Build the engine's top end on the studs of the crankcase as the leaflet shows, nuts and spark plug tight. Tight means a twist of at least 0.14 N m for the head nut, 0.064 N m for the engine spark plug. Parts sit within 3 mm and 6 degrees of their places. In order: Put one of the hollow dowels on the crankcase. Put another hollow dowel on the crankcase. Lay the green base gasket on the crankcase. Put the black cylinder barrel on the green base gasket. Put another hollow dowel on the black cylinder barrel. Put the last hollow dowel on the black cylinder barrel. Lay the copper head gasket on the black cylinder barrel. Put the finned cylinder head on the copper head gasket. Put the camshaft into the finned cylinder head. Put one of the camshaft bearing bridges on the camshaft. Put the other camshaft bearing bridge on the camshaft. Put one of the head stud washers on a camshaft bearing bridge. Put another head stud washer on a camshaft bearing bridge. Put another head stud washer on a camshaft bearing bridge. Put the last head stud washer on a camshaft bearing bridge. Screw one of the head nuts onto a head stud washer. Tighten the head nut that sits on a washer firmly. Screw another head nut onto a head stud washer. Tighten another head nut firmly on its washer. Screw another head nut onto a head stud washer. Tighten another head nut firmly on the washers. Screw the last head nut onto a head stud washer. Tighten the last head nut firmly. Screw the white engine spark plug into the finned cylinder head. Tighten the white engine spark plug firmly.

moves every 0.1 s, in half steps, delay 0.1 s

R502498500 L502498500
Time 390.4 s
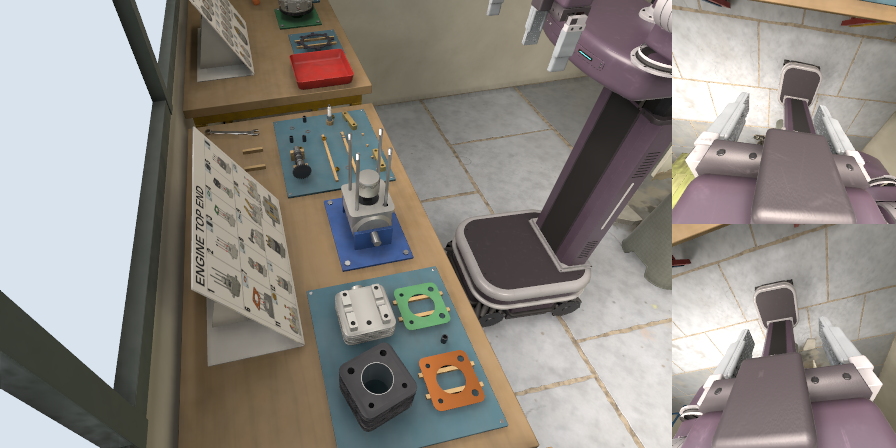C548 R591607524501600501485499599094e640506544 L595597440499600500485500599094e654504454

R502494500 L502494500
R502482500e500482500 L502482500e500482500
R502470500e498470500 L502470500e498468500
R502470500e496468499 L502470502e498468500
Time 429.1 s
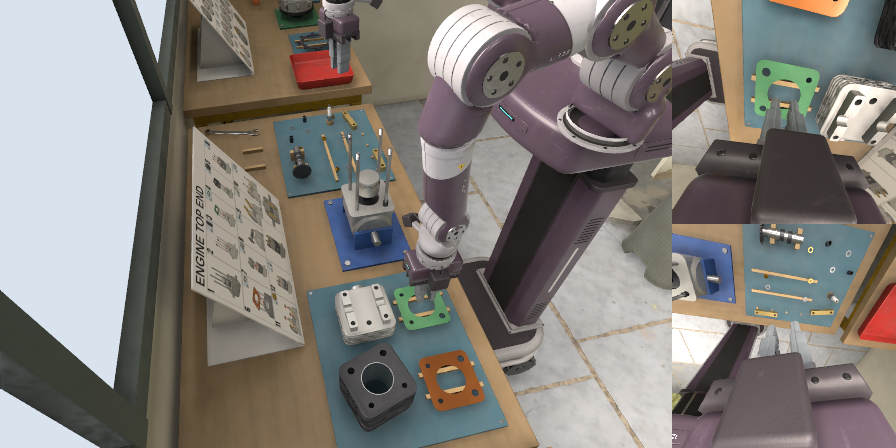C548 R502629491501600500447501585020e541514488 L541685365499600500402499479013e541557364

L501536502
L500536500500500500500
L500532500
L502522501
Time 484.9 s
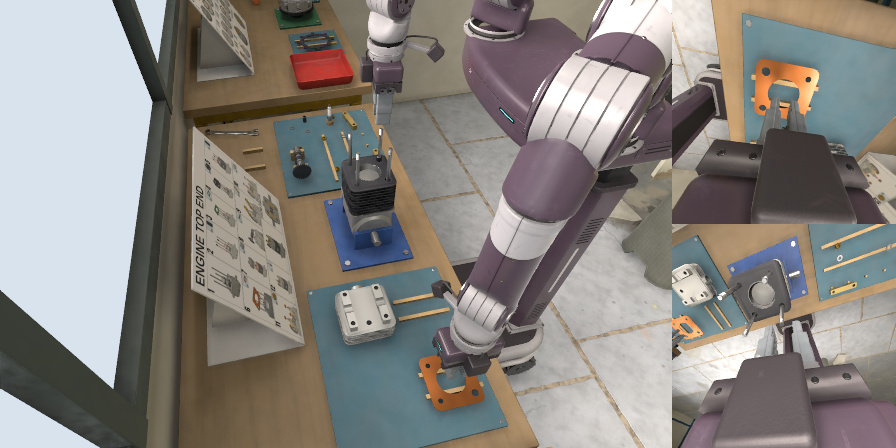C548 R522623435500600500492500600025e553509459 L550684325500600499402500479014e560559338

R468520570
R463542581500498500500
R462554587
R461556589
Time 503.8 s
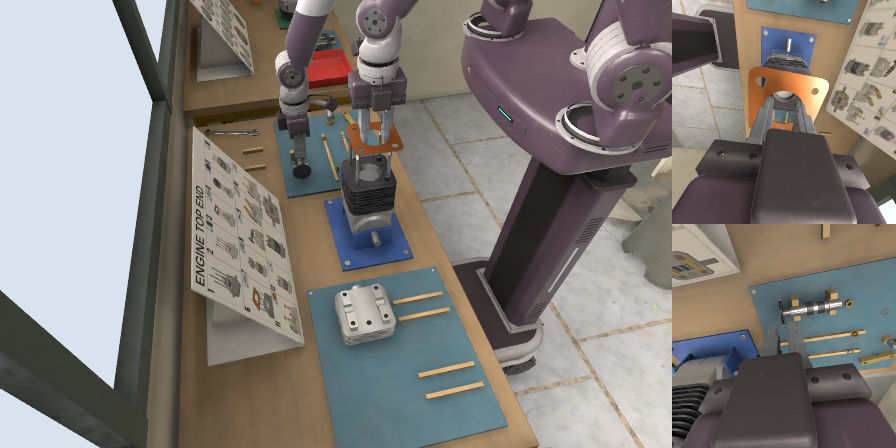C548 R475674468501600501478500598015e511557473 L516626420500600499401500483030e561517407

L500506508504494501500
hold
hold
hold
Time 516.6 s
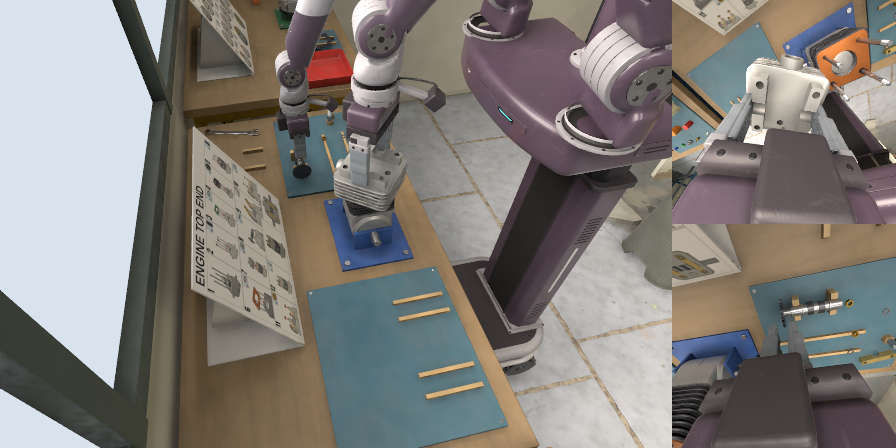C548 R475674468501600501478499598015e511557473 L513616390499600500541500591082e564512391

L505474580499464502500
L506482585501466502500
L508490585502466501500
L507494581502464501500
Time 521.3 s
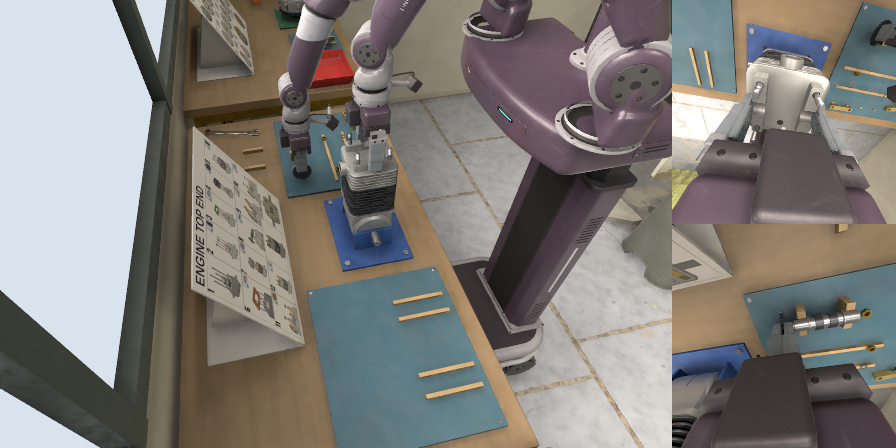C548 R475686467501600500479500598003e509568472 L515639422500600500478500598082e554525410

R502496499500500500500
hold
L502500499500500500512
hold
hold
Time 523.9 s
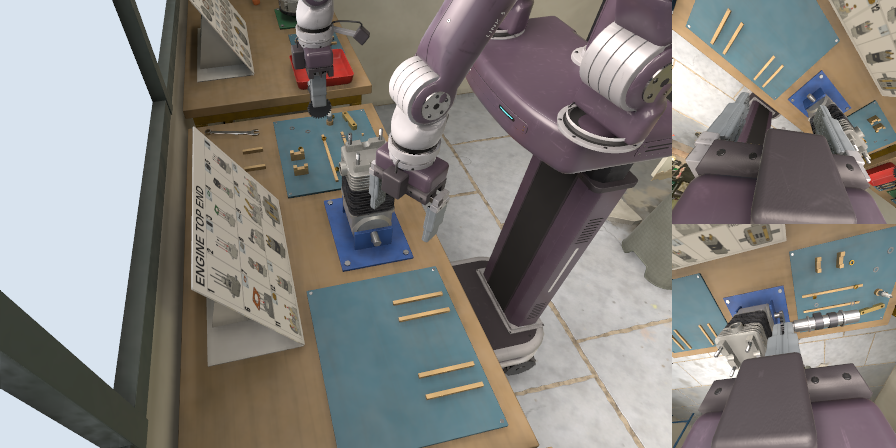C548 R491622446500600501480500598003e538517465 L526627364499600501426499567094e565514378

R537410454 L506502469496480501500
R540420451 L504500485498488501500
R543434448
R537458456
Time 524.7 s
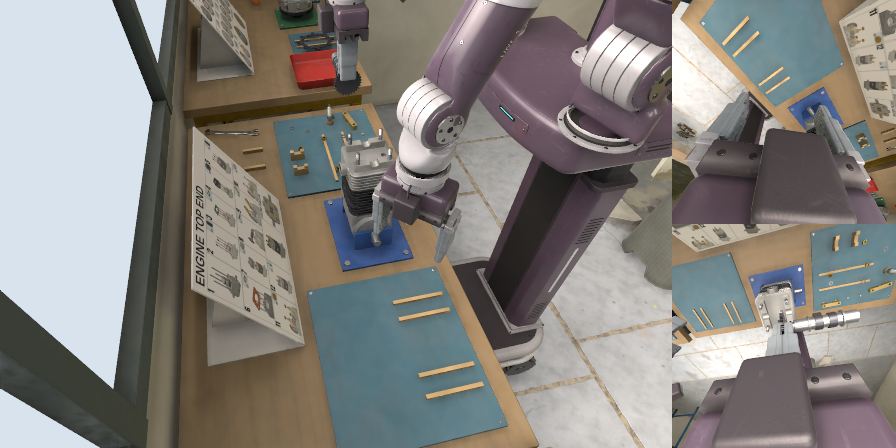C548 R505598427501600501479499598003e554507462 L527628355499600500417499556094e565515374

R529494469499500502500
R543498448
R553506434
R547520440501500498500
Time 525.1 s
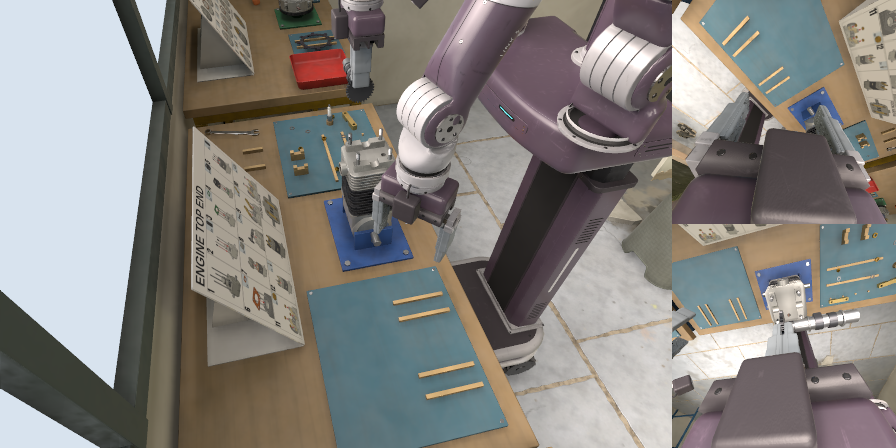C548 R511598419500600500479499598003e557507459 L527628355499600500417499556094e565515374

R535542456
R519568476
R508584492
R504582501
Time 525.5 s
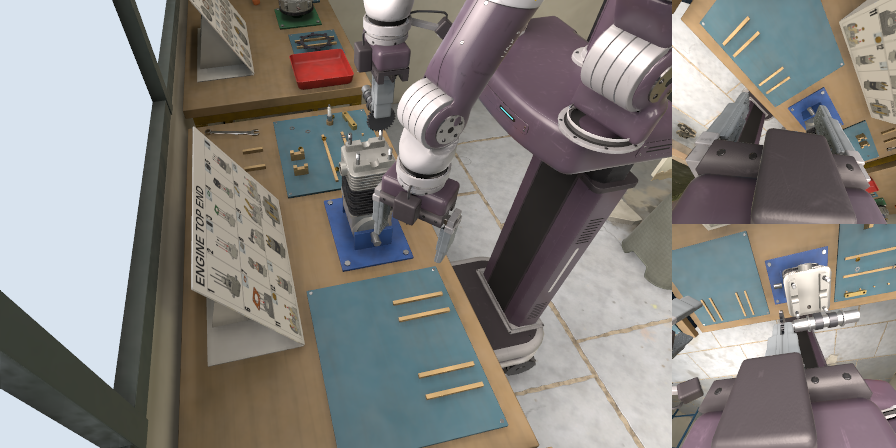C548 R519608409500600501479499598003e556511451 L527628355499600500417499556094e565515374

R503570505
R503548505
R503526505
hold
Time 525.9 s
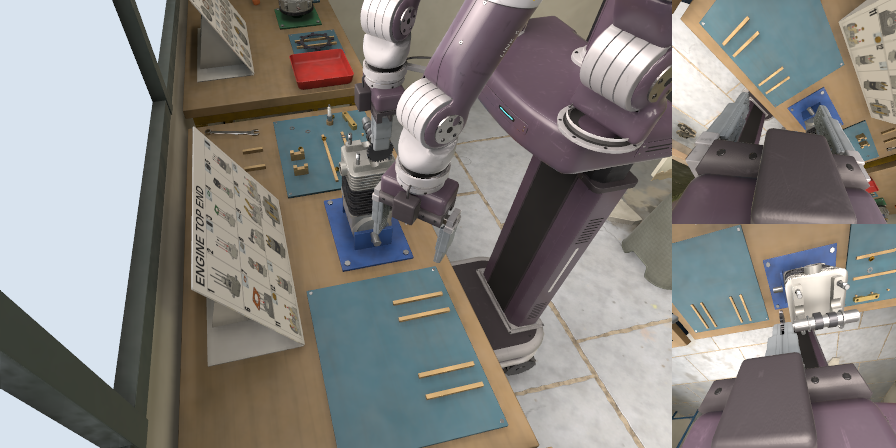C548 R519623408501600500479500598003e552517446 L527628355499600500417499556094e565515374

hold
R501496502
hold
hold
hold
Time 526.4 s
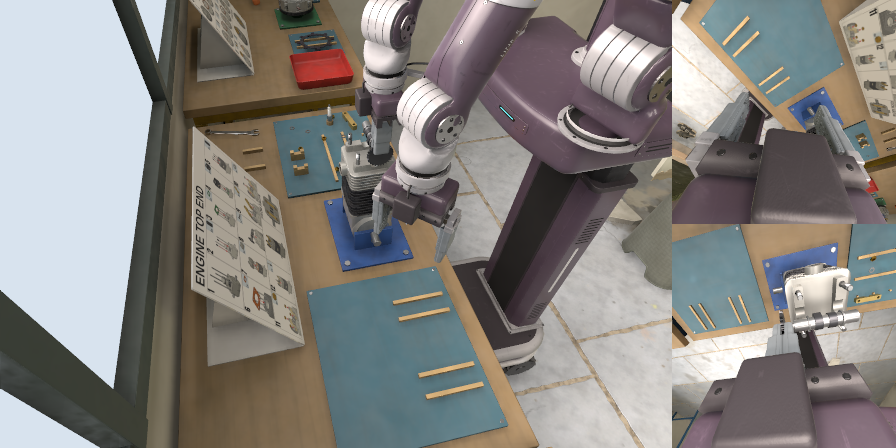C548 R519625408501600500479500598003e552518445 L527628355499600500417499556094e565515374

hold
R501496504
R500498506 L500498506
hold
R501496504502500501500
hold
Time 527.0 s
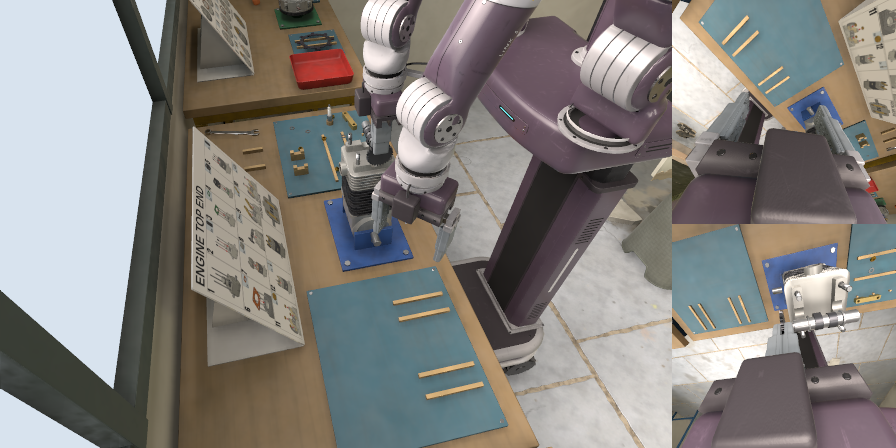C548 R519625409501600500479500598003e551518445 L527628356499600500417499555094e565515374

hold
R501500502
R501504502
R501512502500498500500
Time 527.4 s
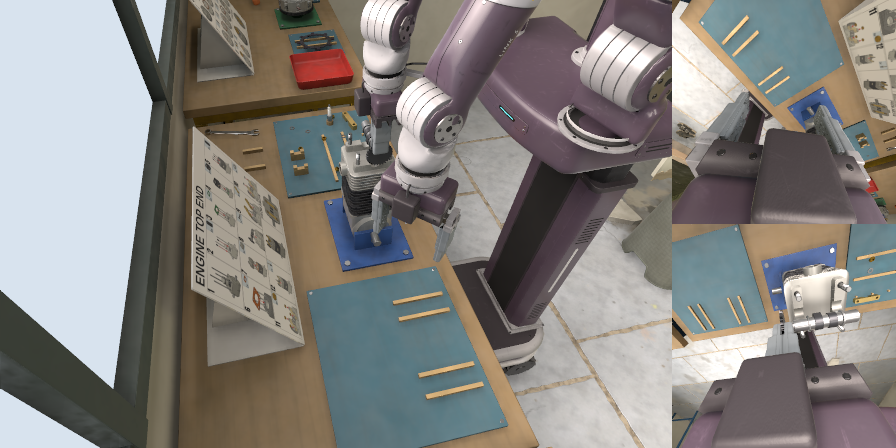C548 R519625409501600501479499598003e551518445 L527628356499600500417499556094e565515374

R501518502
R501520504
R501522504501498502500
R501520504
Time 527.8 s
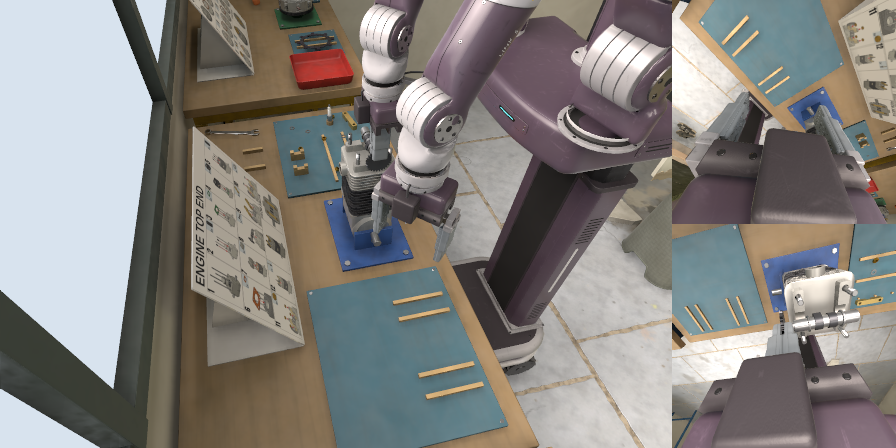C548 R519629409501600501478500598003e550521444 L527628356499600500417499556094e565515374

R501514502
R501510502
R501508502
R501504502
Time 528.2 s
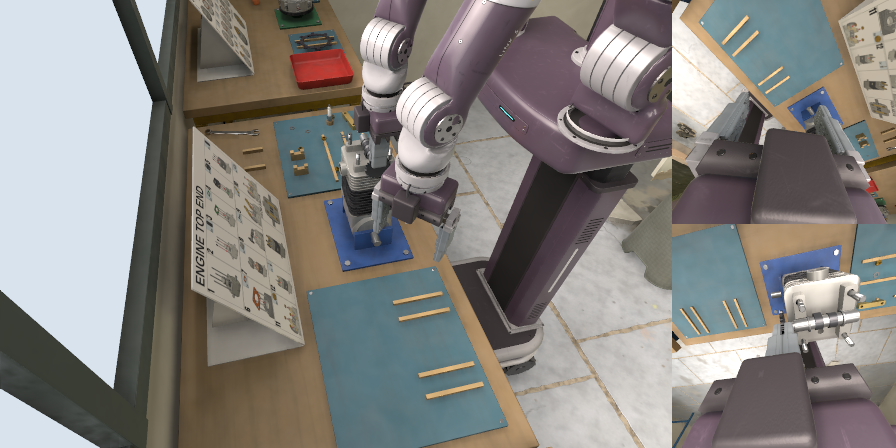C548 R518634409500600501478499597003e549523442 L527628356499600500417499556094e565515374

R501500502
hold
hold
R501500502498500499512
hold
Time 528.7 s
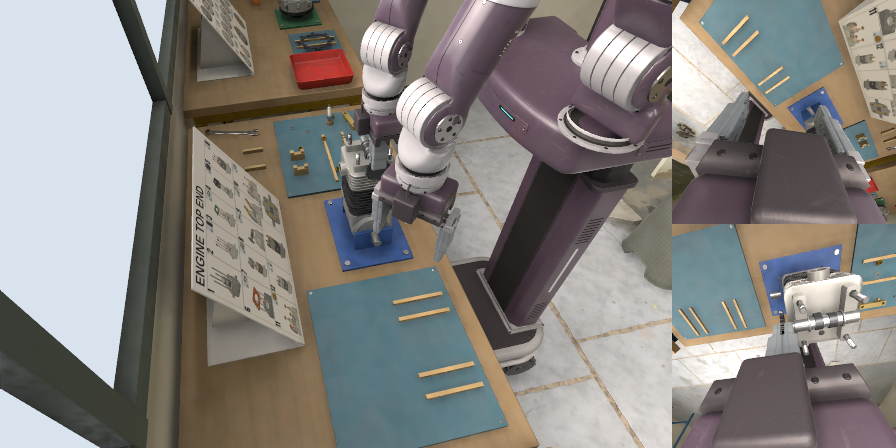C548 R519635409500600501478499597003e548524442 L527628356499600500417499556094e565515374

hold
hold
R501492502
R503480503
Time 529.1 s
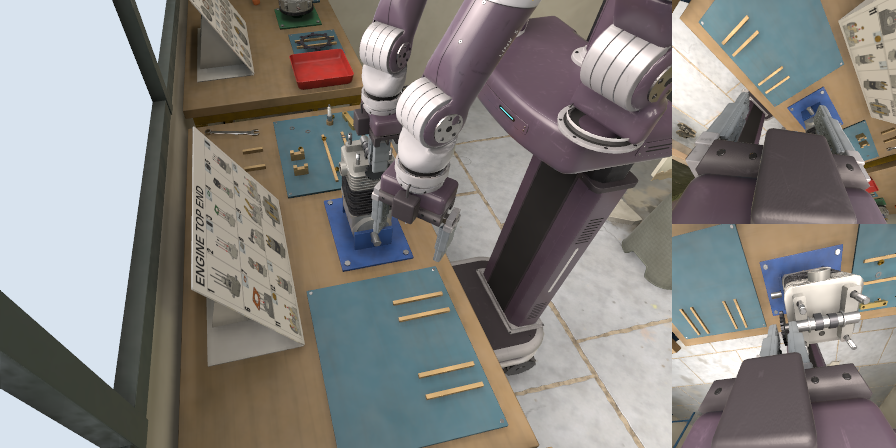C548 R518635409500600500478500598015e548524442 L527628356499600500417499556094e565515374

R503462505
R504444509
R504438524
R508444548501498498500
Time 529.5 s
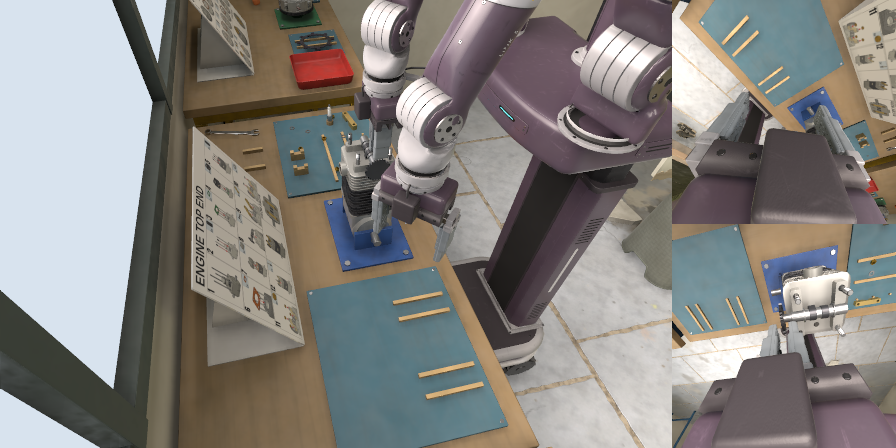C548 R519625410500600500478500597015e551519445 L527628356499600500417499556094e565515374

R510460571501496498500
R512478592502494501500
R515492606502494501500
R516500610502494499500
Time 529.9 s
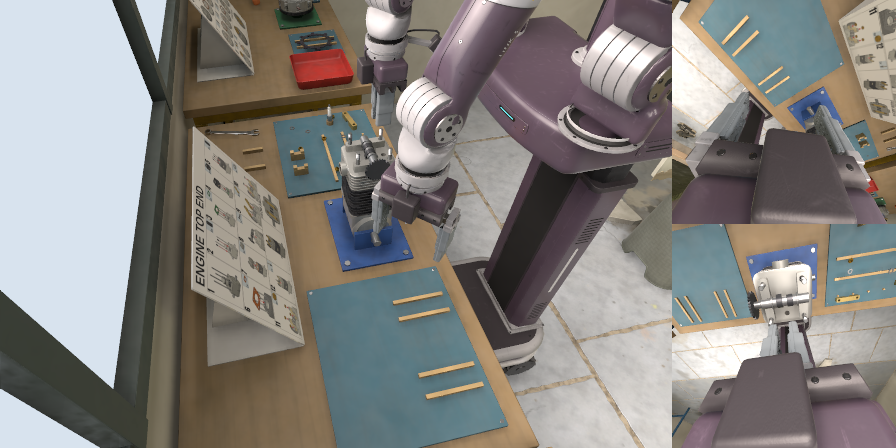C548 R521618426500600500474500597015e555511456 L527628356499600500417499556094e565515374

R514510608502494499540
R513524597502494501540
R512544584502494501540 L502498501
R513566574502494499539
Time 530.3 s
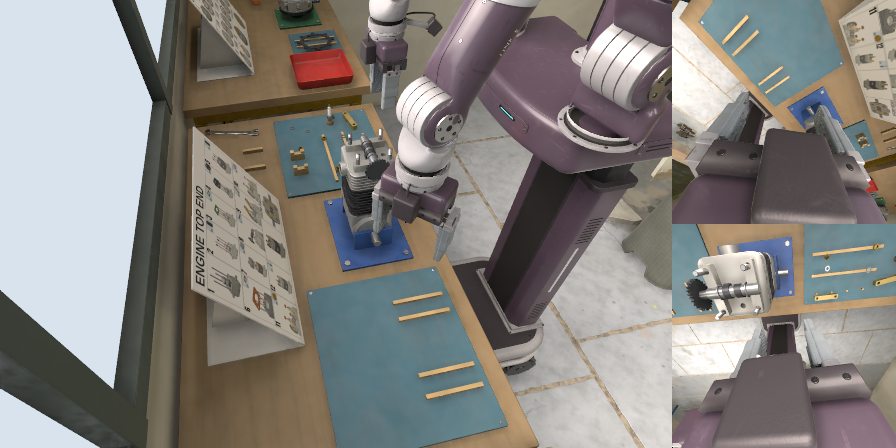C548 R523622447501600500470501595055e557507467 L527628356499600500417499556094e565515374

R509582565502496501500
R509592558502496501500
R509596556502502501500
R509596556501512502500
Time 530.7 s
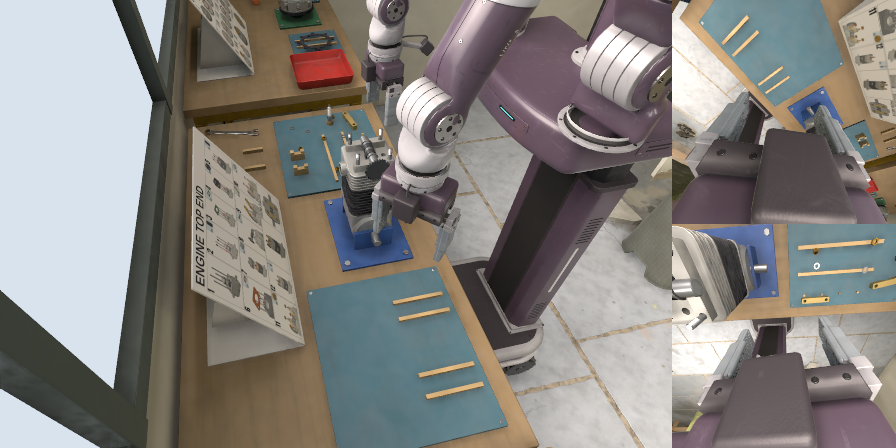C548 R525640460502600500467501594093e546515468 L527628356499600500417499556094e565515374

R509596556501520502500
R512596555500522500500
R511594553499516502500
R509594552499506502500
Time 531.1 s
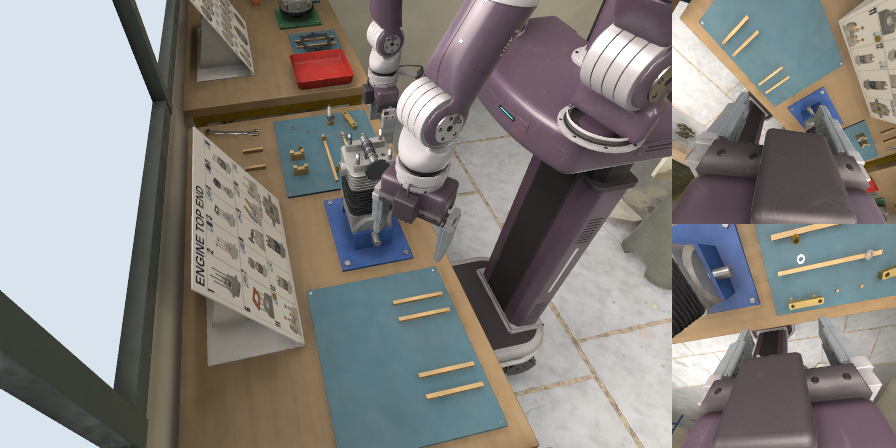C548 R527661472502600500480501598093e530532471 L527628356499600500417499556094e565515374

R509590552
R510582546501496502500
R509562536501494502500
R506540522
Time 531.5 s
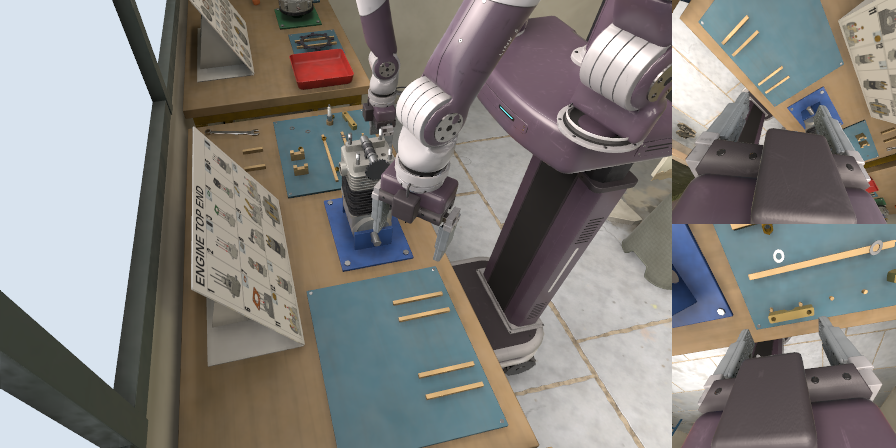C548 R528680482502600499480501598093e520551480 L527628356499600500417499556094e565515374

R505522514502496501500
hold
R502500501
hold
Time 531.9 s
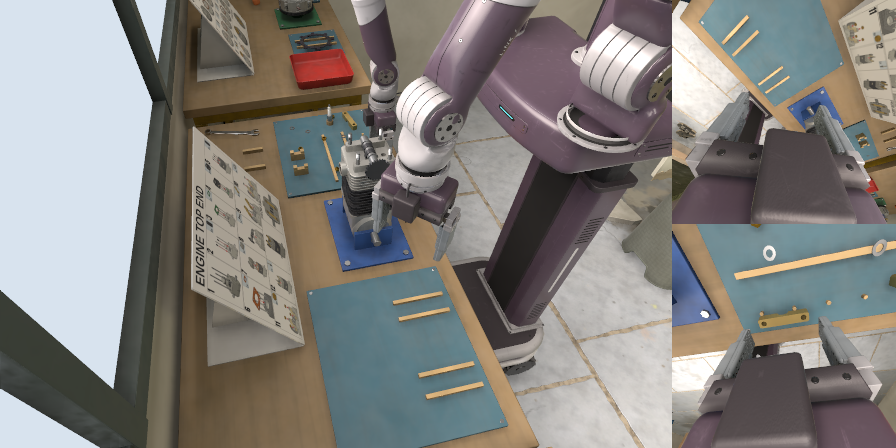C548 R528684484501600500477500597093e518558484 L527628356499600500417499556094e565515374

hold
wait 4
R501500498
hold
hold
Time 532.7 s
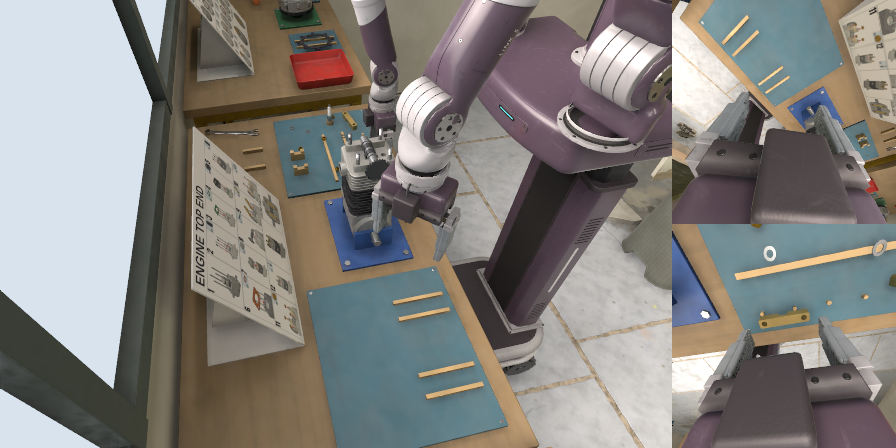C548 R528684484501600500477500597093e518558483 L527628356499600500417499556094e565515374

hold
R502504501
R502510501
R502518501499500502500
R502524501
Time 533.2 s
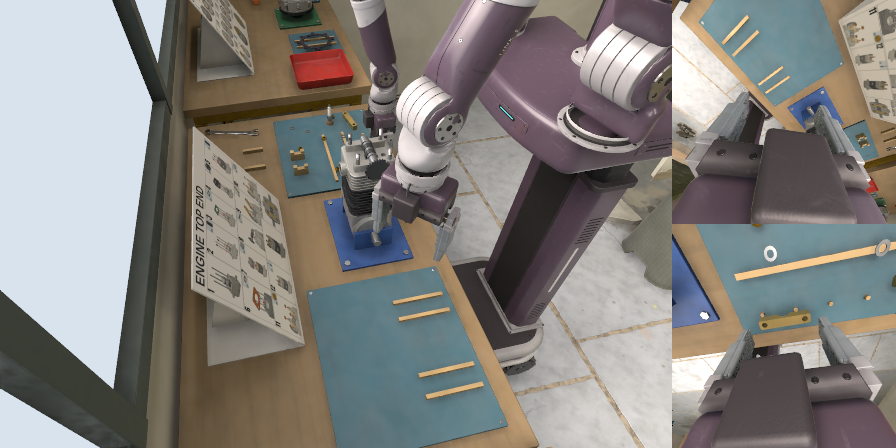C548 R528685484501600500477500597093e518559483 L527628356499600500417499556094e565515374

R502530501
R502532501
R504526501
R502518501
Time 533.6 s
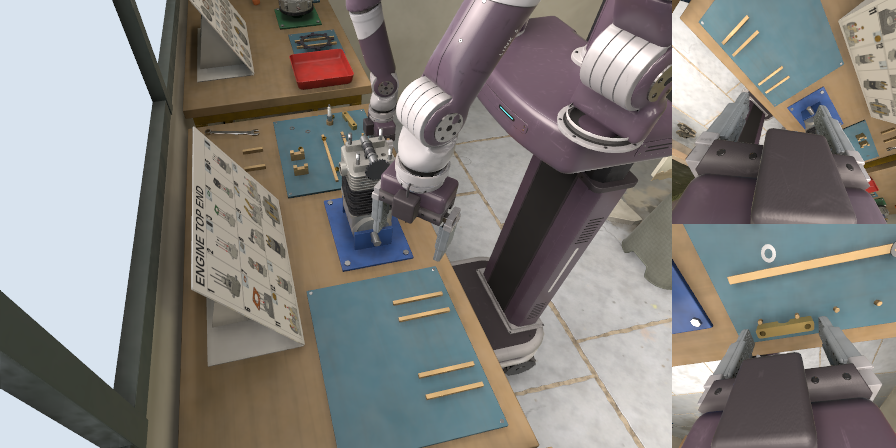C548 R528692484501600500477500597093e516566483 L527628356499600500417499556094e565515374

R502512501
R502506501
hold
hold
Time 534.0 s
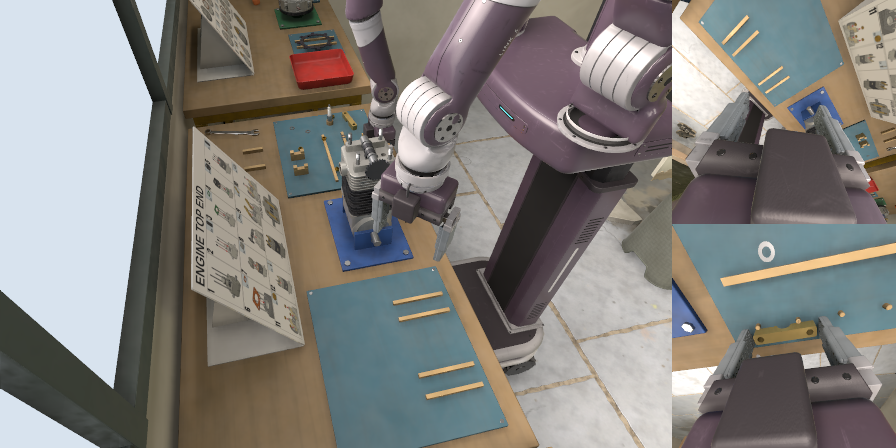C548 R529695484501600500477500597093e516569483 L527628356499600500417499556094e565515374

R502498501498502499494
hold
R500498500499500502494
hold
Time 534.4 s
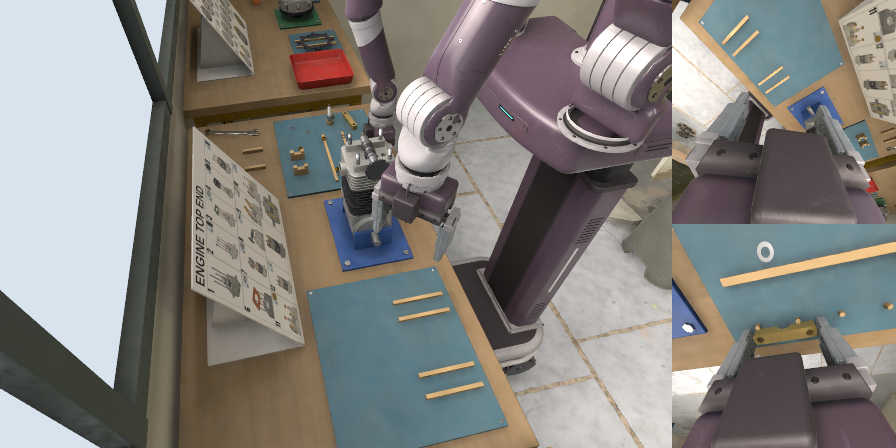C548 R528695484501600499478501598083e516569484 L527628356499600500417499556094e565515374

R502498501500500500494
hold
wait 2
R502494501
R502486501
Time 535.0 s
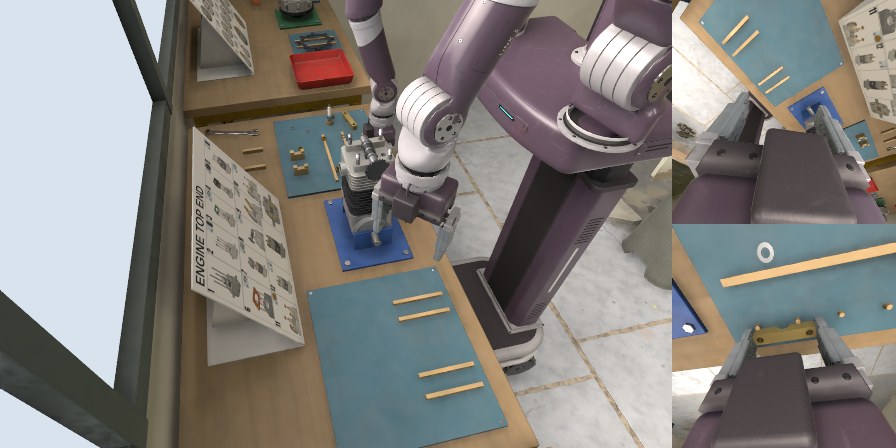C548 R528695484501600499478501598083e516569484 L527628356499600500417499556094e565515374

R501472498
R500460494500498500500
R499450487500492500500
R497444481500486500500
